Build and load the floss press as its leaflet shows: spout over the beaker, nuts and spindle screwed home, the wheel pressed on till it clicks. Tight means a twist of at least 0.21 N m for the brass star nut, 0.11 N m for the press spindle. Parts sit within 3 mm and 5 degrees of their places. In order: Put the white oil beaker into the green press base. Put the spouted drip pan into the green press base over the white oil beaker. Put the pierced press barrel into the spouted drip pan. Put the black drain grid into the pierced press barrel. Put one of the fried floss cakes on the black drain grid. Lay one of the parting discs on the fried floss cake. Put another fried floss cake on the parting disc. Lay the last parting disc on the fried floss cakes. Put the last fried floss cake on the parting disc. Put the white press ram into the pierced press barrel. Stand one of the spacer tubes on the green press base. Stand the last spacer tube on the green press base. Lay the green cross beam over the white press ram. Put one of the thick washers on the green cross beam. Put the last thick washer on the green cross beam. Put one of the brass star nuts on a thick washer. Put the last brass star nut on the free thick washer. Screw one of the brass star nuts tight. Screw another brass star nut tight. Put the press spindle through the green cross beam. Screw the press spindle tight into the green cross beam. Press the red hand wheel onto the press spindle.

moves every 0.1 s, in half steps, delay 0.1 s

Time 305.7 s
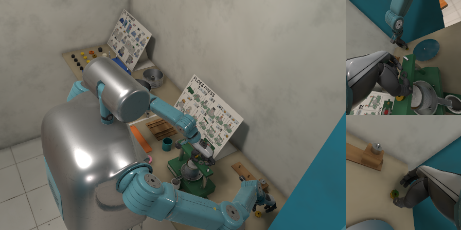C542 R633800431500600500599500510044t515517624i524576625m507577625e567723375 L562769467500600500406500534018t517476606i517430607m506457575e484721522

Li500504500
Li500504501
Lt500499500i500504501
L500502500t500498500i500504500
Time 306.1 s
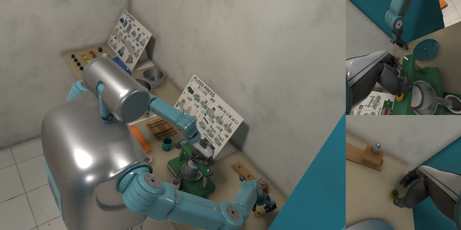C542 R633800431500600500599500510044t515517624i524576625m507577625e567723375 L562769467500600500406500534011t518471606i518435607m506457575e484721522

Lt500499500i500501500
Lt500500499i500502499m500500499
Lt500498499i501503499m500500497
Lt500498499
L498504501t500497499i500504499m500500497
Li500504499m500500497
L500504500m500500497
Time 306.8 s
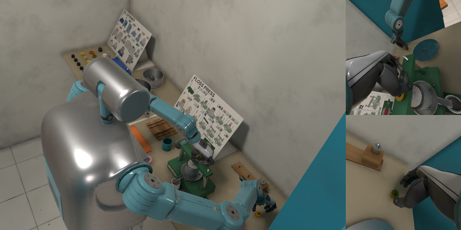C542 R633800431500600500599500510044t515517624i524576625m507577625e567723375 L562769467500600500406500534009t518471606i518436608m506457571e484721522

Lm500500497
hold
Lm500500497
hold
L500494500
